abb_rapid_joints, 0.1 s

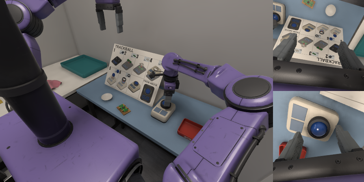R joints 119 21 62 86 -33 -93 146, 531 -71 892, 0 0 -100, 89 46 0, 75. L joints 158 22 46 64 25 -146 86, 466 212 1222, 0 0 -100, 0 100 0, 94. Torso joints 618. Base. Camera 15 -242 1348, 65 46 -61, 57 -82 -2
T_ROB_R: MoveAbsJ [119.3,21.1,62.4,86.0,-33.3,-92.7,145.5], vmax, fine, tool0;
T_ROB_R: g_MoveTo 75.2;
T_ROB_L: MoveAbsJ [158.3,22.2,45.6,63.6,25.4,-146.3,86.1], vmax, fine, tool0;
T_ROB_L: g_MoveTo 94.0;
Set_torso [617.9];
Set_base [0.0,0.0,0.0];

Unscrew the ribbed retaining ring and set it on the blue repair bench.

T_ROB_R: MoveAbsJ [116.3,21.4,62.0,87.0,-37.4,-89.5,145.4], vmax, fine, tool0;
T_ROB_L: MoveAbsJ [158.3,22.1,45.5,63.6,25.6,-146.4,86.2], vmax, fine, tool0;
Set_base [0.1,0.0,0.0];
